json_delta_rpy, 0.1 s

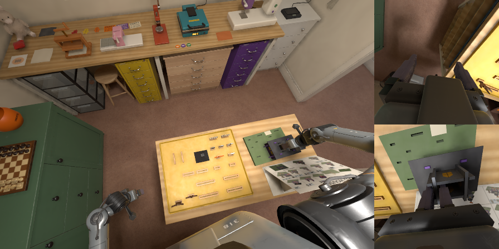R 141 -687 168, 0 0 -100, -12 -99 0, 18. L 241 300 158, 0 0 -100, 7 -100 0, 93. Base. Head -23 69. Camera 211 -22 1051, 33 -14 -93, -39 -92 0

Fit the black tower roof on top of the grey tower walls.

{"right": {"position": {"x": 0.2, "y": 0.4, "z": 8.5}}}
